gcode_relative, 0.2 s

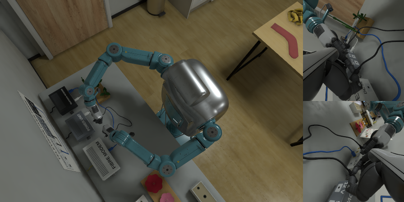R 600 -193 924, 32 7 -95, -13 99 3, 2, tips 17 34 106, 19 56 108, 7 45 62. L 583 -73 927, 33 1 -95, -14 99 -4, 1, tips 19 -35 106, 20 -56 108, 6 -45 62. Base. Camera 555 265 2182, -24 -30 -93, -86 51 6

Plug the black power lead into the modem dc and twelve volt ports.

T1 G91 G1 X0.0 Y0.0 Z0.0 A0.0 B0.0 C0.0 S0.0
T2 G91 G1 X0.0 Y0.0 Z0.0 A0.0 B0.0 C0.0 S0.4
M100 (base) -1.4 -0.3 0.0
